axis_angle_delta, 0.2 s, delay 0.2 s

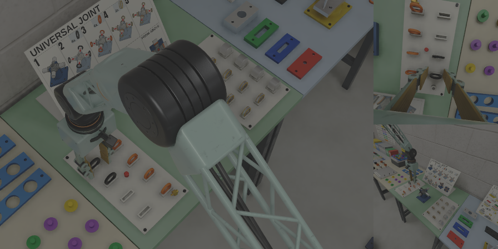R 891 -91 42, 0 0 -100, 0 100 0, 53. Base. Camera 293 255 1359, 33 -40 -86, -74 -68 3

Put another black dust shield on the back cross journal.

position: 0.0 0.1 0.0; gripper: 3.1
base: 0.0 0.0 0.0
